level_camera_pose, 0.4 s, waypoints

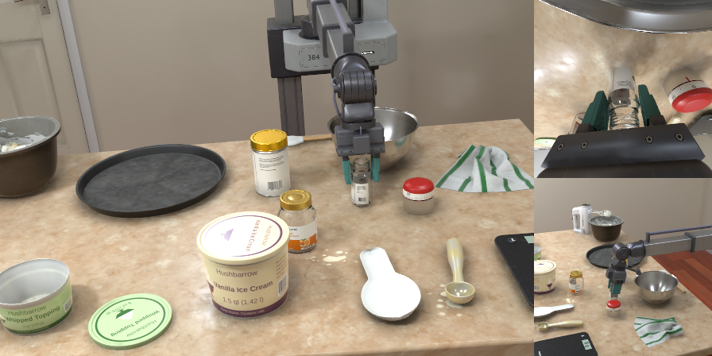R 139 649 1286, 0 98 -18, 100 0 1, 46. Camera 715, -4 44 90, 100 9 0
R535662572500598482600500501046

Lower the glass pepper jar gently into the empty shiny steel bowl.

R535662572500598482600500501034
